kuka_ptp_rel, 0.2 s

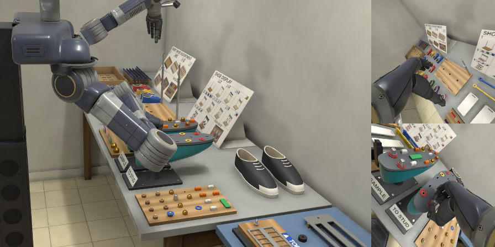R joints 38 58 -101 131 21 -87 67, 350 -31 154, 5 3 -100, 92 38 6, 5, tips 18 32 107, 18 60 108, 6 44 63, -10 42 56, -22 41 51. L joints 56 100 -58 54 44 -103 53, 539 559 429, -1 0 -100, -34 -94 0, 96, tips 15 12 123, 21 -106 124, 4 -106 125, -13 -107 122, -28 -104 102. Torso joints 643. Base. Camera -42 -1451 753, 33 88 -33, 94 -33 6

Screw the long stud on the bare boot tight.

R: PTP_REL {A1 4.62, A2 2.92, A3 -0.83, A4 -0.21, A5 5.55, A6 9.52, A7 -8.87}
R: GRIP(4.8)
R: SET_thumb({thumb_x -0.8, thumb_y -7.1, thumb_z 3.0})
R: SET_index({index_x -1.0, index_y 7.0, index_z 3.0})
R: SET_ring({ring_x 0.1, ring_y -1.0, ring_z 0.4})
